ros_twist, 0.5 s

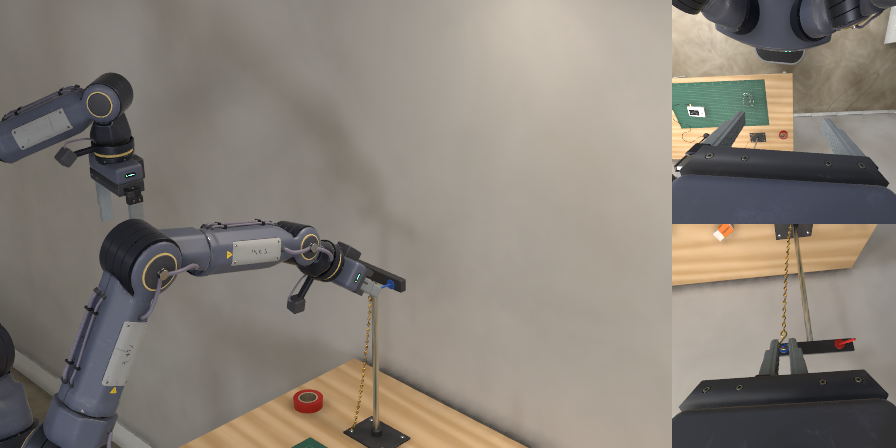R 671 -147 365, 76 10 -65, -13 99 0, 13. L 304 55 521, 0 0 -100, 0 100 0, 110. Camera -389 -1575 1270, 52 75 -40, 81 -58 -3

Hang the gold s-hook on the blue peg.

right_twist: {linear: {x: 0.041, y: 0.004, z: -0.005}, angular: {x: 0.00, y: 0.00, z: 0.00}}
right_gripper: {position: 0.011}
left_twist: {linear: {x: 0.000, y: 0.000, z: 0.000}, angular: {x: 0.00, y: 0.00, z: 0.00}}
left_gripper: {position: 0.110}
